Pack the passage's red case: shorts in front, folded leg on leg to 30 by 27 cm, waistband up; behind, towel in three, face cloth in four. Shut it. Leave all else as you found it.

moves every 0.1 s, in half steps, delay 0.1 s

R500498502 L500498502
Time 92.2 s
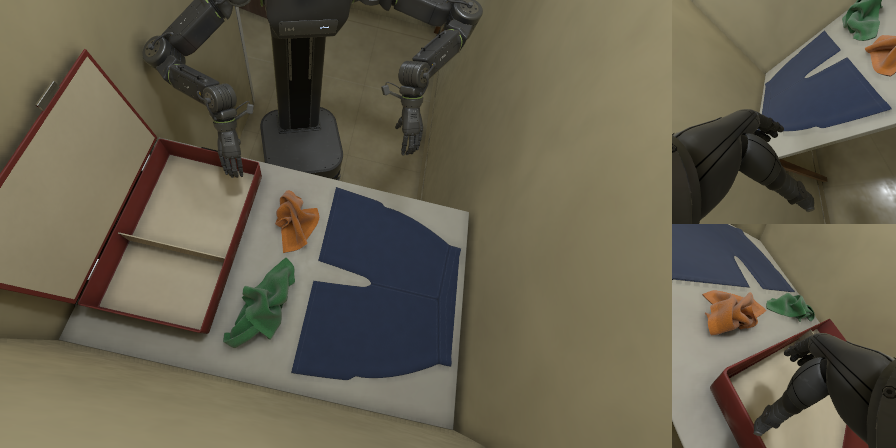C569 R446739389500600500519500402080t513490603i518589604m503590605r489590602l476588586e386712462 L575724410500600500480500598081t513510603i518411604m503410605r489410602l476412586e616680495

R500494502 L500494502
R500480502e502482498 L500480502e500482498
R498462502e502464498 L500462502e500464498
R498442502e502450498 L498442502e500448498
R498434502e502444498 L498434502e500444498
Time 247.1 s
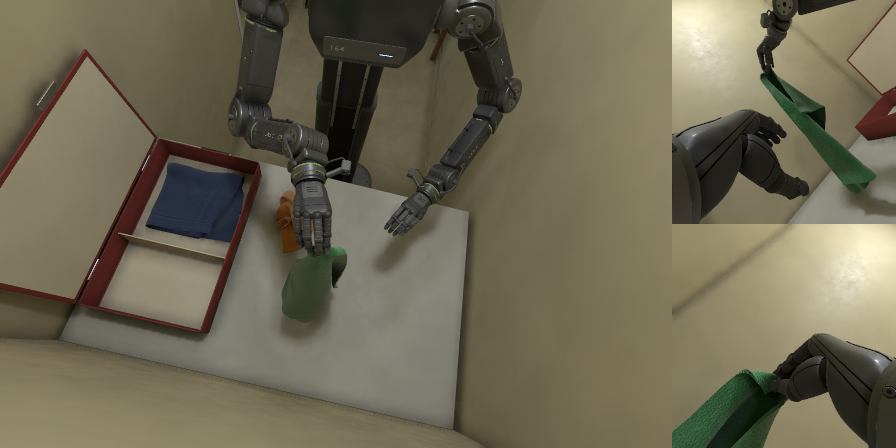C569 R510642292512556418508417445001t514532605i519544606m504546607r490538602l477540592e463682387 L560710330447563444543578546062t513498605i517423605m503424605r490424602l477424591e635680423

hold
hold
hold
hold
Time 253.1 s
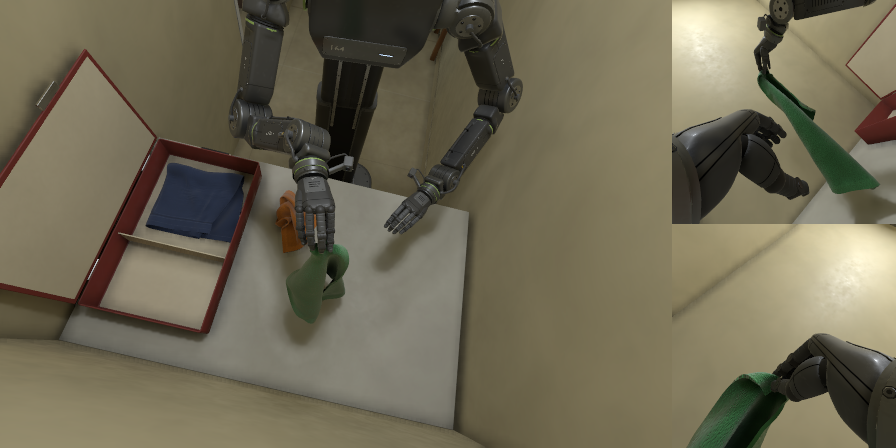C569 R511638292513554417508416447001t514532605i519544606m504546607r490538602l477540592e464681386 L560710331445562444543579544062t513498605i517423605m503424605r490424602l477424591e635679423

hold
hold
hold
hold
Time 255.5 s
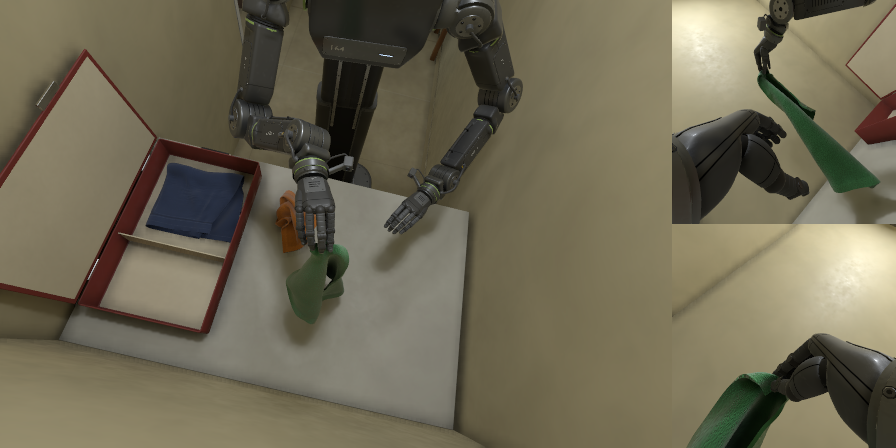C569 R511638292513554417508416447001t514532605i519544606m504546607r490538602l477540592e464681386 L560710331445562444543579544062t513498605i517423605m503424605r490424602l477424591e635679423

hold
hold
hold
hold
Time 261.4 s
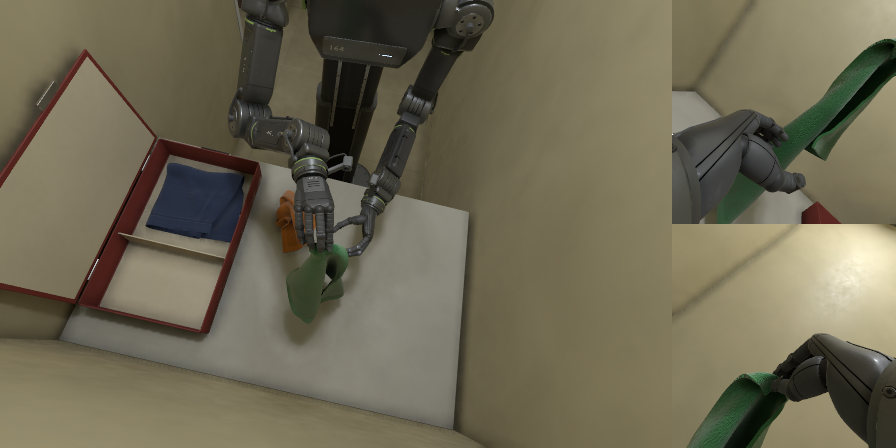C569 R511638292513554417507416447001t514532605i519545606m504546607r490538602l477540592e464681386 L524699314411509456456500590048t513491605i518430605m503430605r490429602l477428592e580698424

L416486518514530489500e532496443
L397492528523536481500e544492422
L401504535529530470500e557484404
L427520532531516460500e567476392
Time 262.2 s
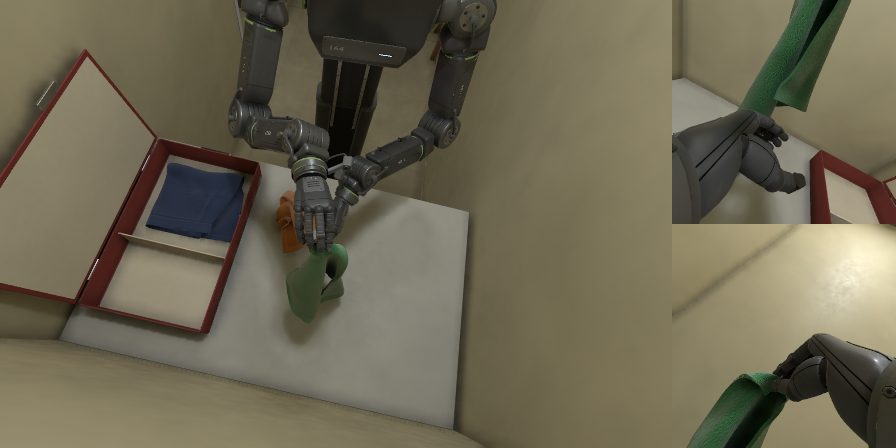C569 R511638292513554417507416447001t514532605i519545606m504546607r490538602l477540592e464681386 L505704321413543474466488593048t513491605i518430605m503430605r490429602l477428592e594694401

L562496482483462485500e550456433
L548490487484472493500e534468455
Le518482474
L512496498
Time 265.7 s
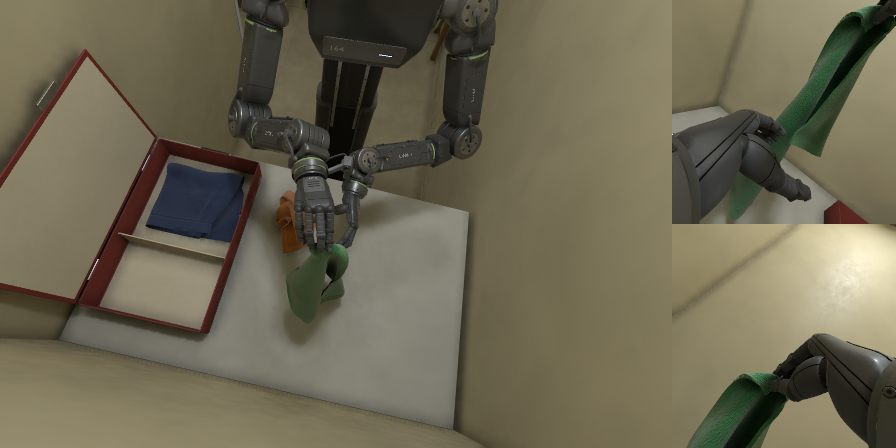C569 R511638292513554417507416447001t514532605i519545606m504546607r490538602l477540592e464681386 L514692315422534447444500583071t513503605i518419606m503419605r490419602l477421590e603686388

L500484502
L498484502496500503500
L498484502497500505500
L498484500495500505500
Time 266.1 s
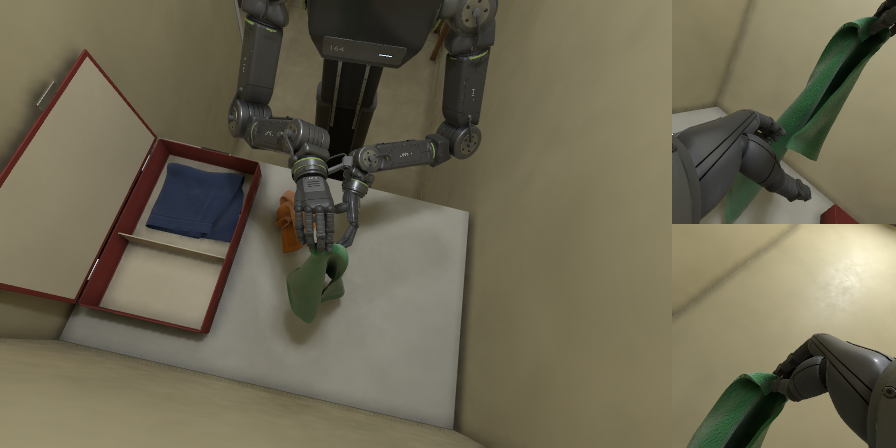C569 R511638292513554417507416447001t514532605i519545606m504546607r490538602l477540592e464681386 L514689315422532446443500582071t513503605i518419606m503419605r490419602l477421590e603686388

L500484500497498505500
L500484500497498505500
L500484500497498505500
L500484500
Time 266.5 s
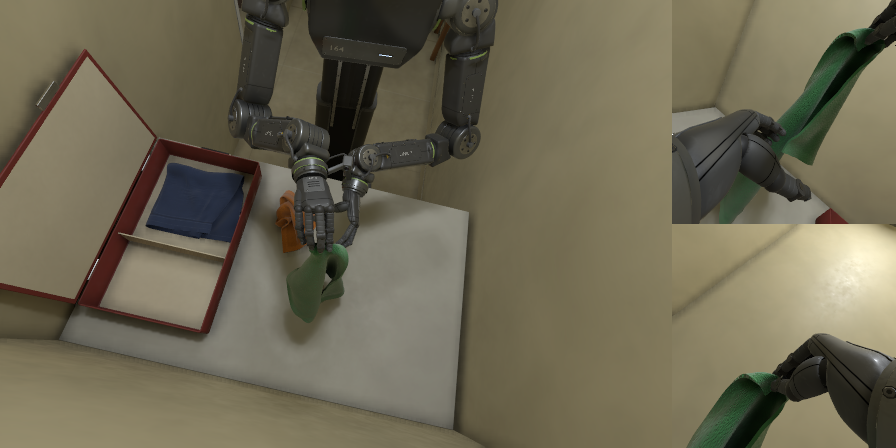C569 R511638292513554417507416447001t514532605i519545606m504546607r490538602l477540592e464681386 L514686315421529445443500582071t513503605i518419606m503419605r490419602l477421590e602686388

L500484500497500505500
L500484500497500505500
L498484500497498505500
L498484500497498505500e497496493
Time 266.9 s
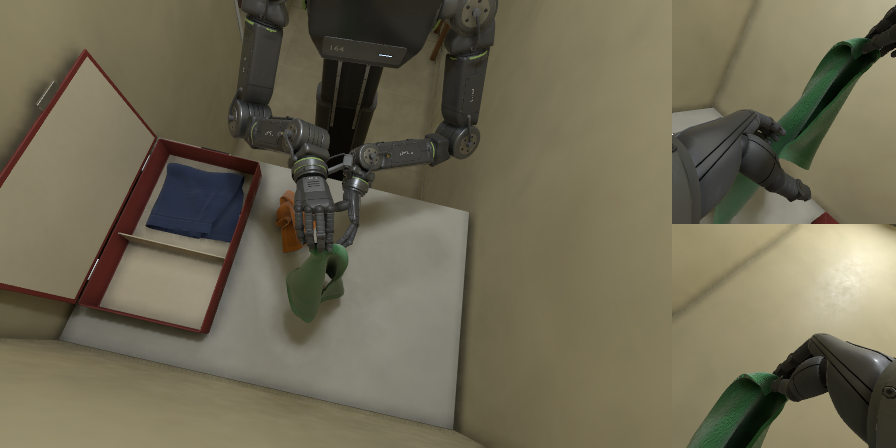C569 R511638292513554417507416447001t514532605i519545606m504546607r490538602l477540592e464681386 L514684314421526445442500582071t513503605i518419606m503419605r490419602l477421590e602686388

L498484502497498505500
L500484502
L500484502496500503500
L500484500497500505500
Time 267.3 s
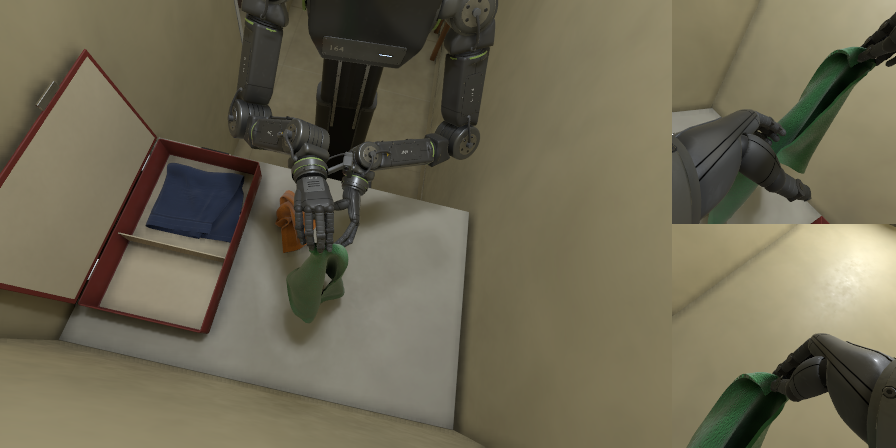C569 R511638292513554417507416447001t514532605i519545606m504546607r490538602l477540592e464681386 L514682314421524443442500581071t513503605i518419606m503419605r490419602l477421590e602686387

L498484500495500505500
L498484500497498505500
L498484500497498505500
L500484500497498505500
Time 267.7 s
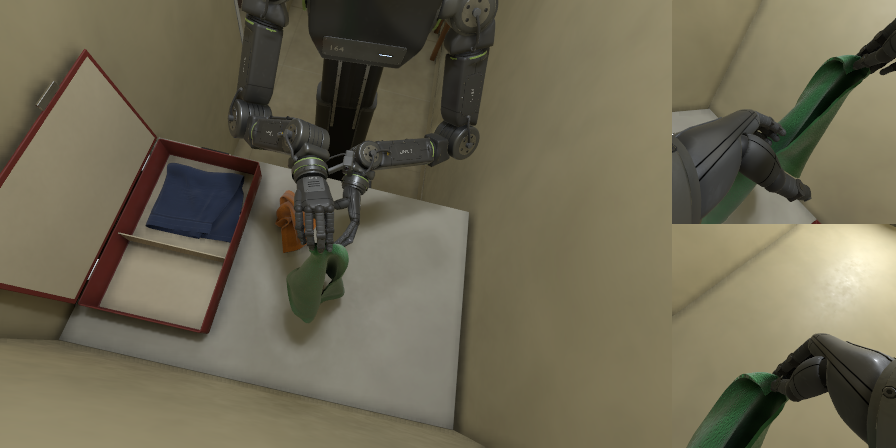C569 R511638292513554417507416447001t514532605i519545606m504546607r490538602l477540592e464681386 L514679314421520443441500581071t513503605i518419606m503419605r490419602l477421590e601686387

L500484500
L500484500497500505500
L500484500497498505500
L500484500497498505500
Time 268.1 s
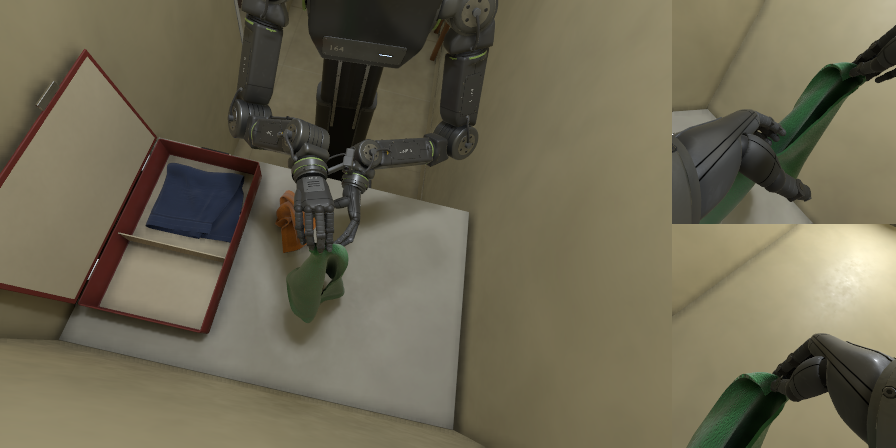C569 R511638292513554417507416447001t514532605i519545606m504546607r490538602l477540592e464681386 L513677313420517442441500581071t513503605i518419606m503419605r490419602l477421590e601686387

L500484502496498503500
L498484502496500503500
L498486502496500503500
hold
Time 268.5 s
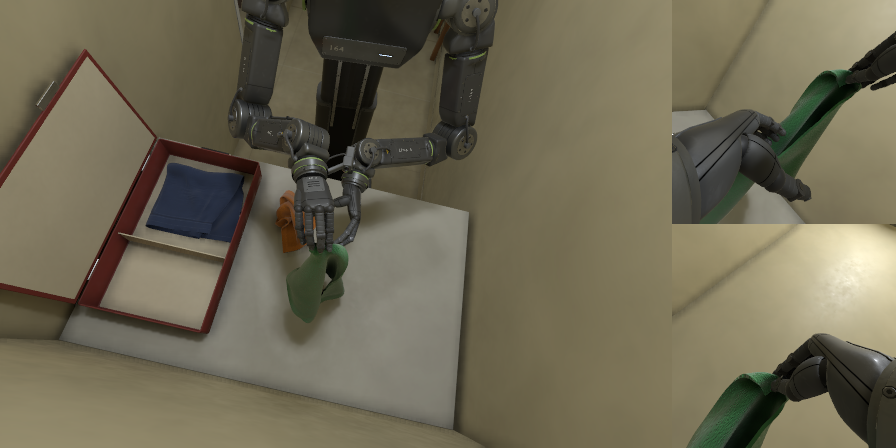C569 R511638292513554417507416447001t514532605i519545606m504546607r490538602l477540592e464681386 L513674313421515441440500580071t513503605i518419606m503419605r490419602l477421590e600686387

hold
L500498502
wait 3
L498498500
L496498499
L493498497
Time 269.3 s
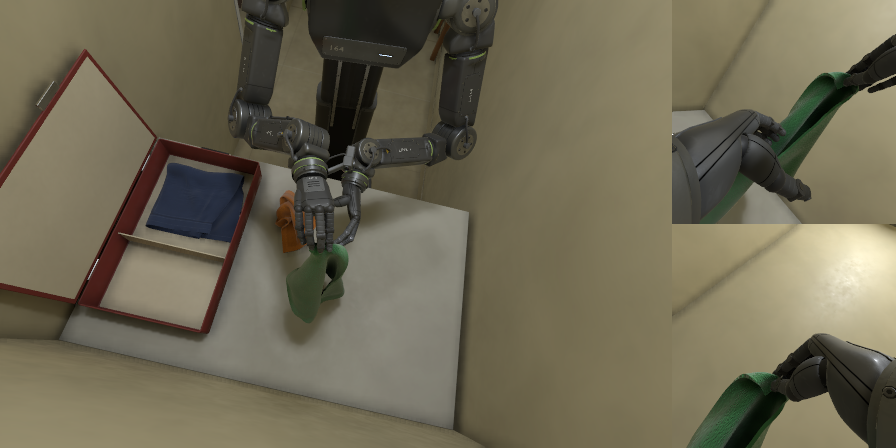C569 R511638292513554417507416447001t514532605i519545606m504546607r490538602l477540592e464681386 L513673313421514441440500580071t513503605i518419606m503419605r490419602l477421590e600686387

L493500495
L493500493e494494489
L493498493e493494487
L491498494
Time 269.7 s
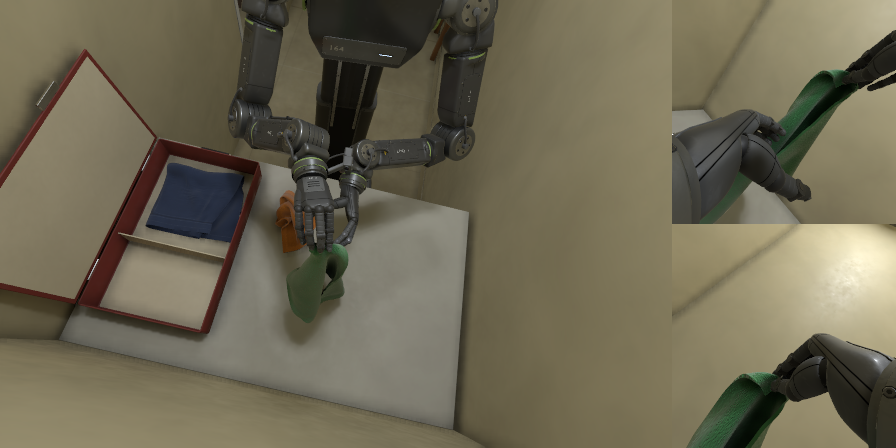C569 R511638292513554417507416447001t514532605i519545606m504546607r490538602l477540592e464681386 L512674312421514441440500580071t513503605i518419606m503419605r490419602l477421590e598686386

L491498494
L488498492
L488498492
L488498492
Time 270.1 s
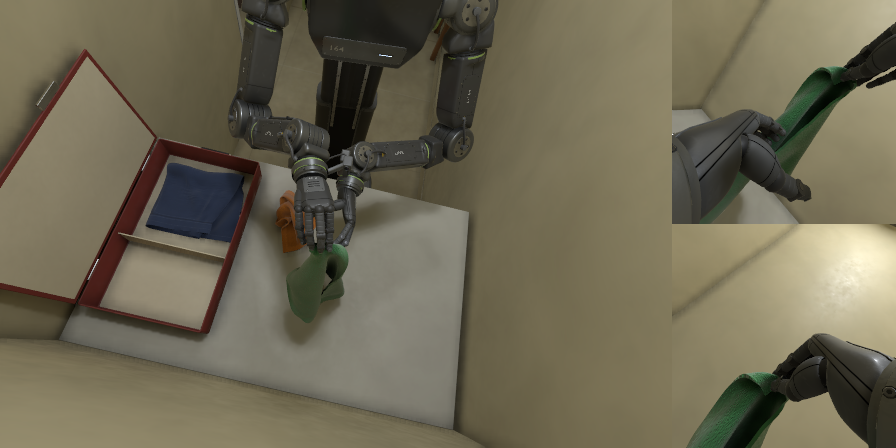C569 R511638292513554417507416447001t514532605i519545606m504546607r490538602l477540592e464681386 L510673310421514441440500580071t513503605i518419606m503419605r490419602l477421590e597686385

L490500492
L490498492
L491498494
L491498494
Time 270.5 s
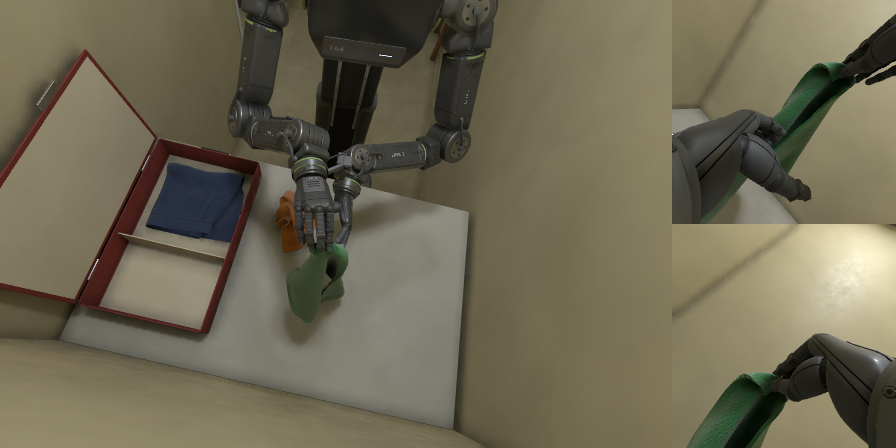C569 R511638292513554417507416447001t514532605i519545606m504546607r490538602l477540592e464681386 L508674309421514441440500580071t513503605i518419606m503419605r490419602l477421590e595685384

L488498492
L488498492
L490498492
L490498492
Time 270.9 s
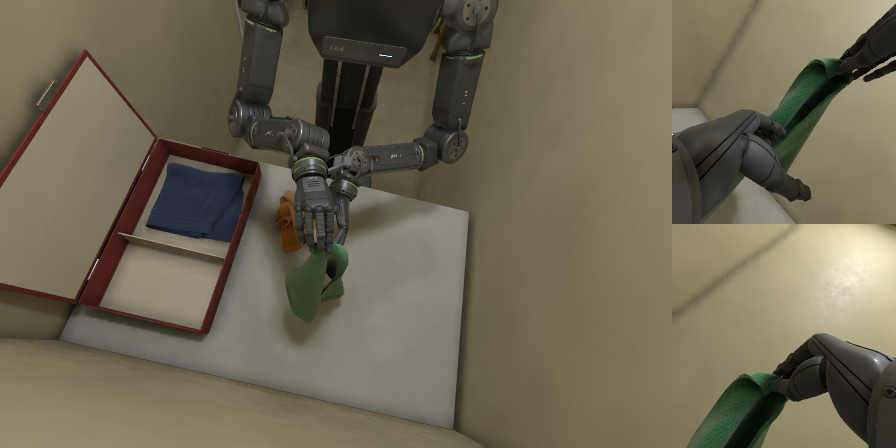C569 R511638292513554417507416447001t514532605i519545606m504546607r490538602l477540592e464681386 L506674307421514441440500580071t513503605i518419606m503419605r490419602l477421590e593685383

L491498494
L491500494
L491500494
L490498492
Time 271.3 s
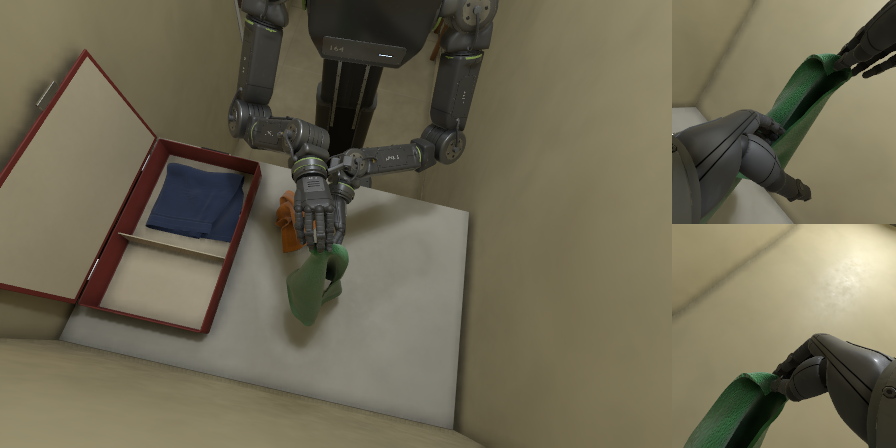C569 R511638292513554417507416447001t514532605i519545606m504546607r490538602l477540592e464681386 L505674305421514441440500580071t513503605i518419606m503419605r490419602l477421590e591685382

L491498494
L491498494
L493498495
L493498495e494492489
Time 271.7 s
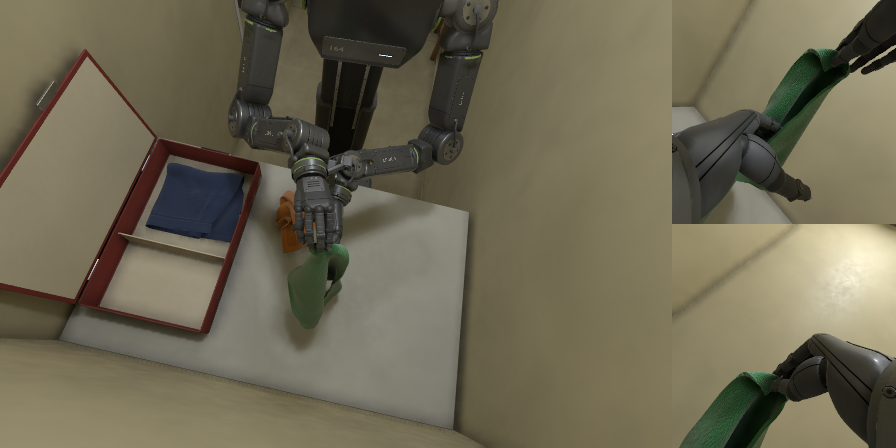C569 R511638292513554417507416447001t514532605i519545606m504546607r490538602l477540592e464681386 L503674304421514441440500580071t513503605i518419606m503419605r490419602l477421590e589684381

hold
hold
hold
hold
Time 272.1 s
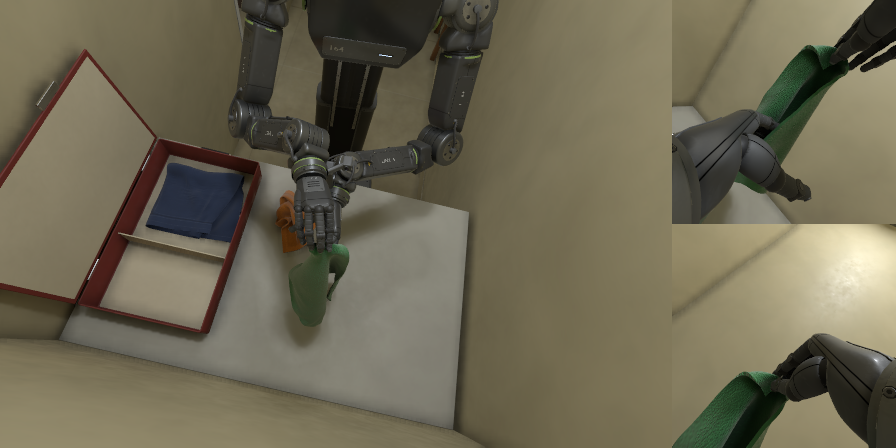C569 R511638292513554417507416447001t514532605i519545606m504546607r490538602l477540592e464681386 L502674303421514441440500580071t513503605i518419606m503419605r490419602l477421590e588683380

hold
hold
L503498504
hold
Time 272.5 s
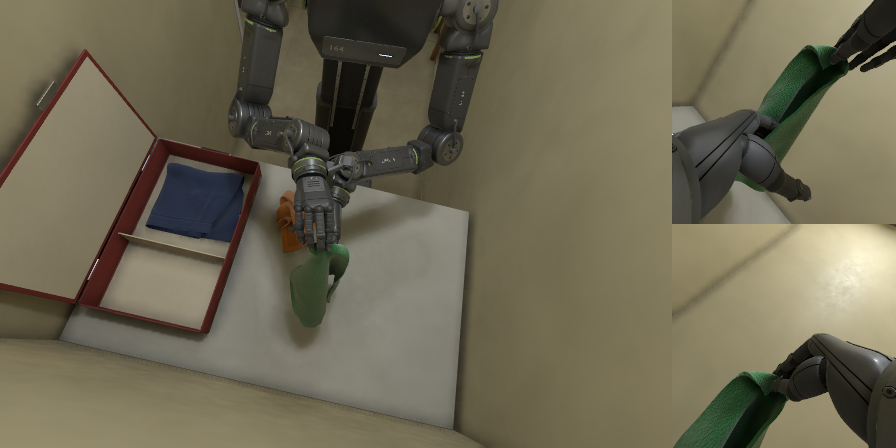C569 R511638292513554417507416447001t514532605i519545606m504546607r490538602l477540592e464681386 L502674303421514441440500580071t513503605i518419606m503419605r490419602l477421590e588683380

hold
hold
hold
hold
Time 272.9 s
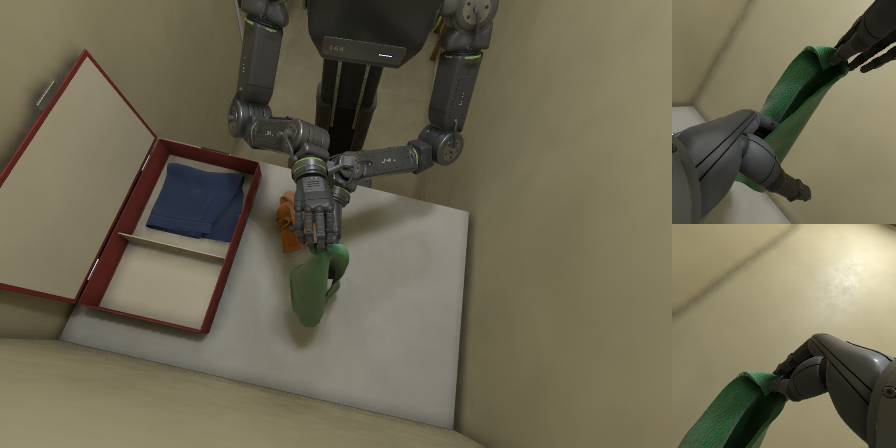C569 R511638292513554417507416447001t514532605i519545606m504546607r490538602l477540592e464681386 L502674303421514441440500580071t513503605i518419606m503419605r490419602l477421590e588683380

hold
hold
hold
hold
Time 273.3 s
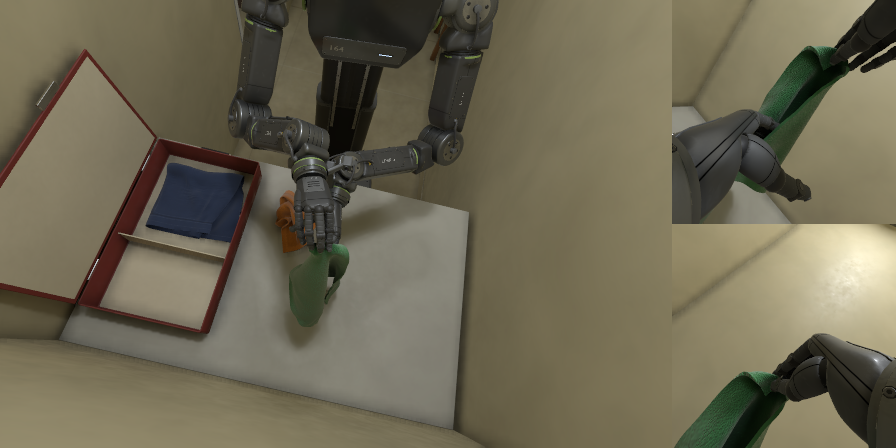C569 R511638292513554417507416447001t514532605i519545606m504546607r490538602l477540592e464681386 L502674303421514441440500580071t513503605i518419606m503419605r490419602l477421590e588683380

hold
hold
hold
hold
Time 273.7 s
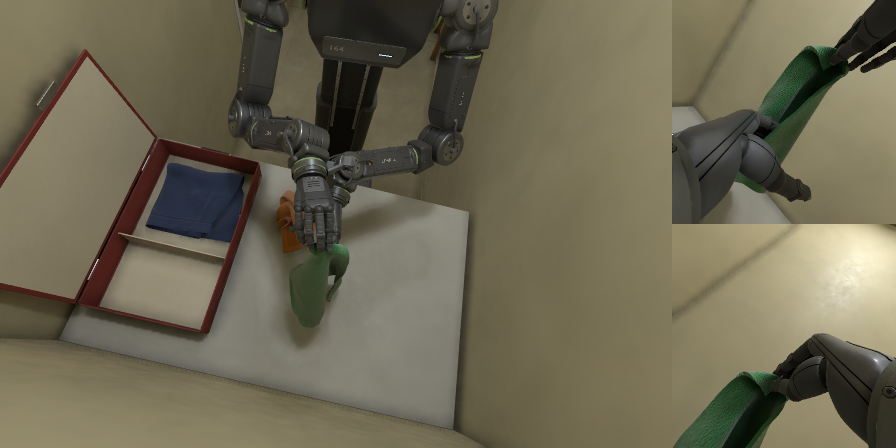C569 R511638292513554417507416447001t514532605i519545606m504546607r490538602l477540592e464681386 L502674303421514441440500580071t513503605i518419606m503419605r490419602l477421590e588683380

hold
hold
hold
hold
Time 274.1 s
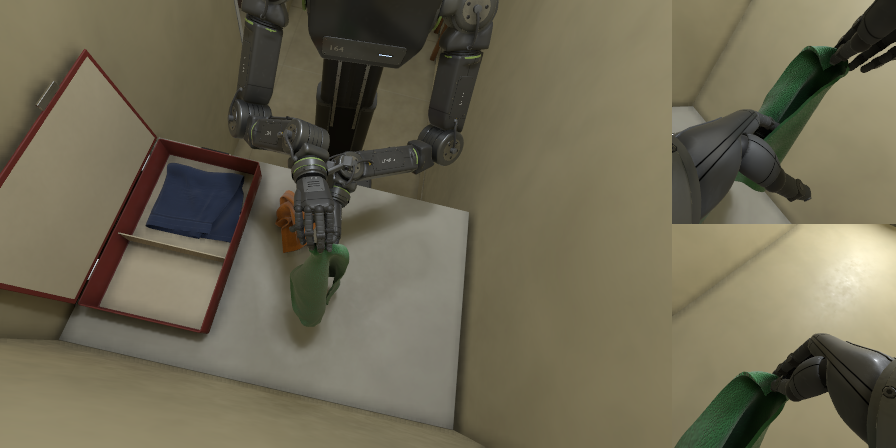C569 R511638292513554417507416447001t514532605i519545606m504546607r490538602l477540592e464681386 L502674303421514441440500580071t513503605i518419606m503419605r490419602l477421590e588683380

hold
hold
hold
hold
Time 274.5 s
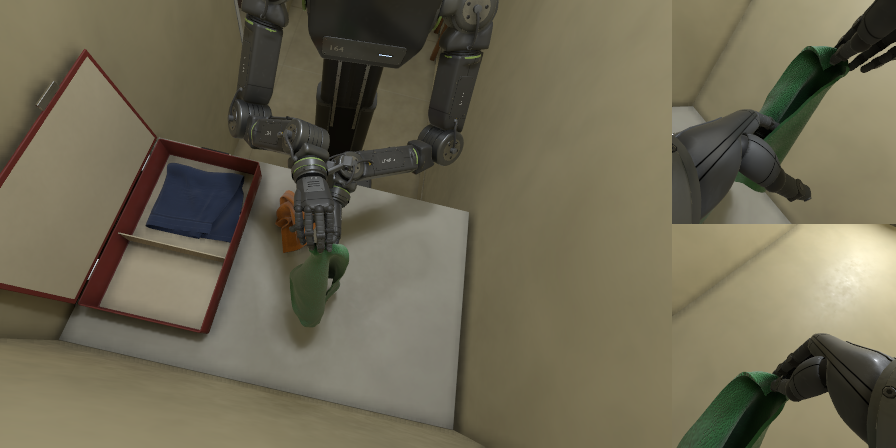C569 R511638292513554417507416447001t514532605i519545606m504546607r490538602l477540592e464681386 L502674303421514441440500580071t513503605i518419606m503419605r490419602l477421590e588683380

hold
hold
hold
hold
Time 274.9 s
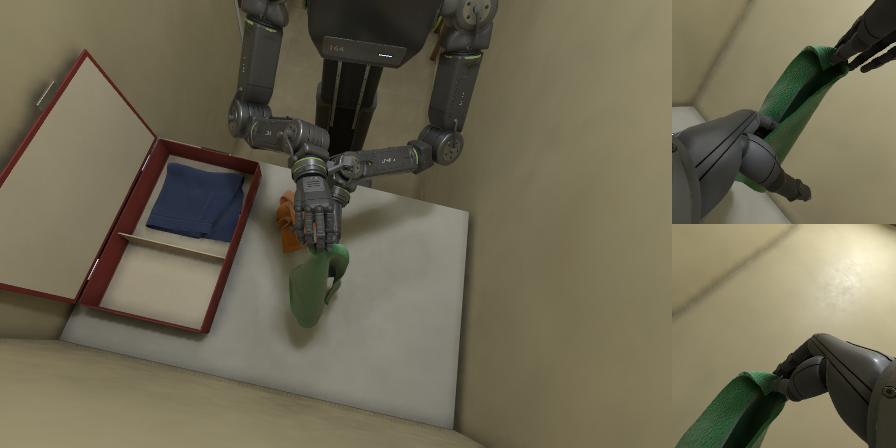C569 R511638292513554417507416447001t514532605i519545606m504546607r490538602l477540592e464681386 L502674303421514441440500580071t513503605i518419606m503419605r490419602l477421590e588683380

hold
hold
hold
hold
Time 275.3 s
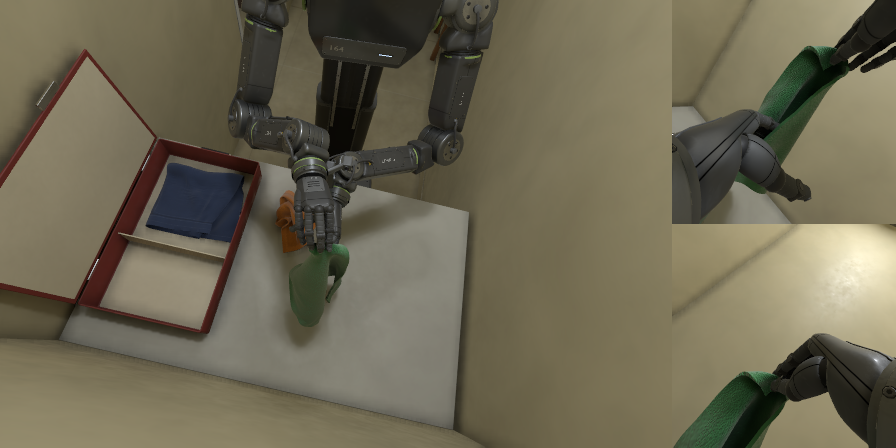C569 R511638292513554417507416447001t514532605i519545606m504546607r490538602l477540592e464681386 L502674303421514441440500580071t513503605i518419606m503419605r490419602l477421590e588683380

hold
hold
hold
hold
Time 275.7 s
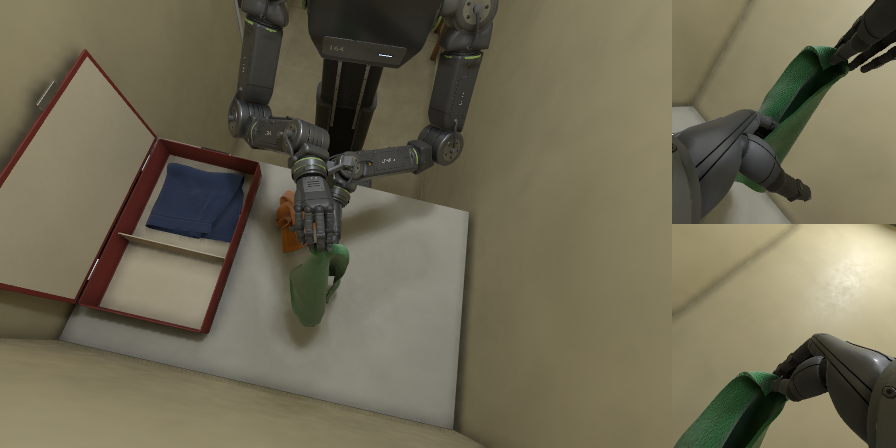C569 R511638292513554417507416447001t514532605i519545606m504546607r490538602l477540592e464681386 L502674303421514441440500580071t513503605i518419606m503419605r490419602l477421590e588683380

hold
hold
hold
hold
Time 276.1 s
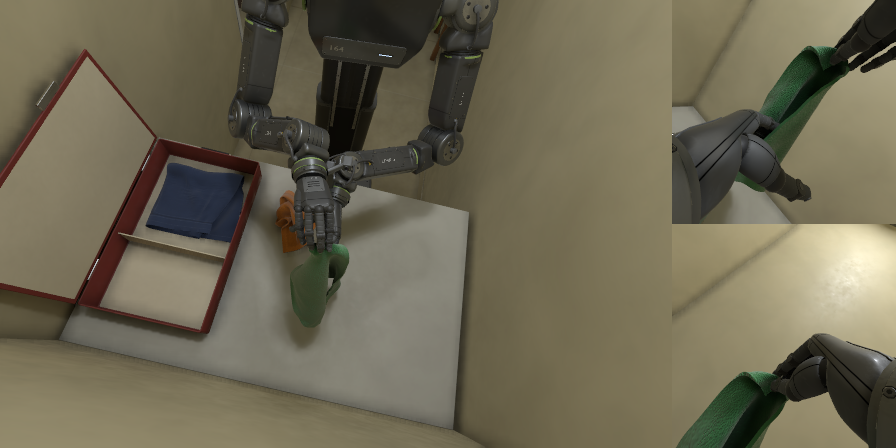C569 R511638292513554417507416447001t514532605i519545606m504546607r490538602l477540592e464681386 L502674303421514441440500580071t513503605i518419606m503419605r490419602l477421590e588683380

hold
L500500502t500495500i500505500m500506500r500506500l500506502
L502504502502500498500t500490500i500510500m500511500r500512500l500511502
L502506502504500497500t500490500i500511500m500512500r500512500l500508501
L503510504503500495500t500490500i500510500m500507500r500505500l499501499
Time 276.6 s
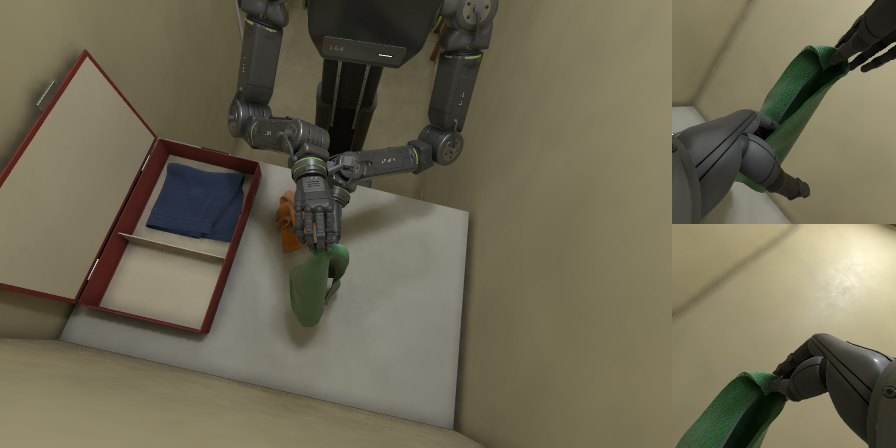C569 R511638292513554417507416447001t514532605i519545606m504546607r490538602l477540592e464681386 L502674303421514441440500580065t513500605i518422606m503422605r490423602l478425592e588683380

L503510504503500495500t500497500i500504500m500505500r500504500l499497498
L503512504503502495500t500497500i500504500m500503500l499496498
L503512504505502495500t500497500l499497498
L503514504505502493500l499497498
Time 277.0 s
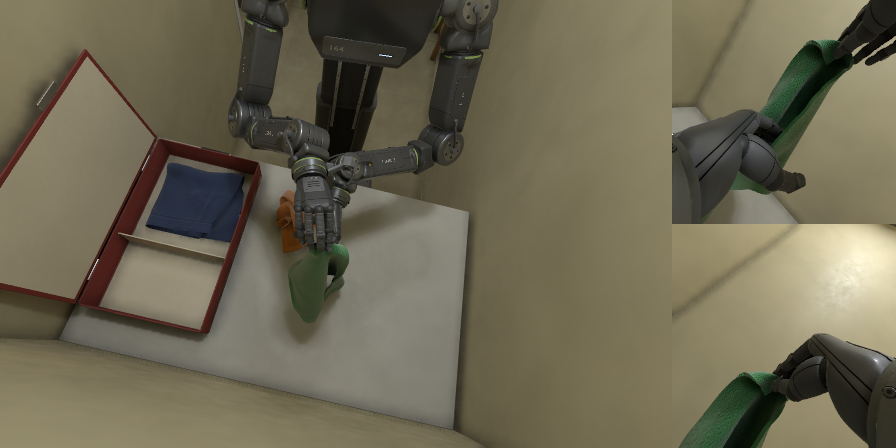C569 R511638292513554417507416447001t514532605i519545606m504546607r490538602l477540592e464681386 L503675303421517441440500580045t513490605i518433606m503433605r490432602l478433594e589683380

L503514504505500493500t500495499i500504499m500503499r500506500l499502498
L503516504505500493500t500499500i500500499m500501500r500501500l499498499
L503516504505500493500i500499500l500503499
L505516503505502493500l500499499
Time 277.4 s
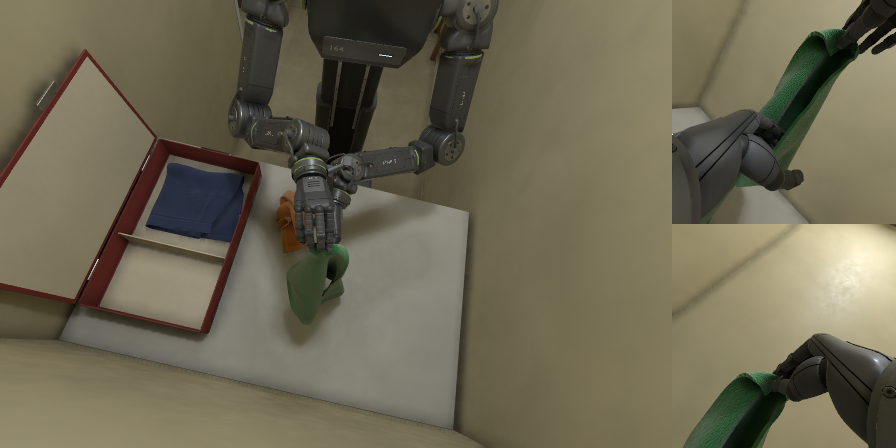C569 R511638292513554417507416447001t514532605i519545606m504546607r490538602l477540592e464681386 L503678303421522442441500581037t513486604i518437605m503435605r490437602l477434593e589683380

L505516503507502493500
L504516501507502493500
L502516502506502491500
L503518504504502491500
